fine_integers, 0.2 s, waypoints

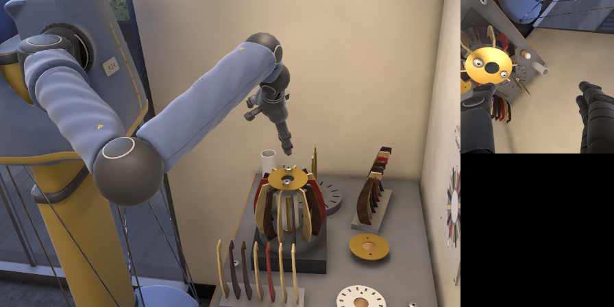R 624 -93 439, -12 60 -79, -55 62 56, 152, tips 0 -92 177, 15 90 178, -15 90 178. Base. Camera 760 -1311 1071, -18 84 -51, 98 16 -10
62377,-9294,43856,-8991,27605,9917,15230,0,-9182,17668,1517,9019,17821,-1517,9019,17820,0,0,0

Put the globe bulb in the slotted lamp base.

61929,-6914,44300,-9985,27609,9377,15230,0,-9174,17672,1517,9012,17824,-1517,9012,17824,-17,25,-2
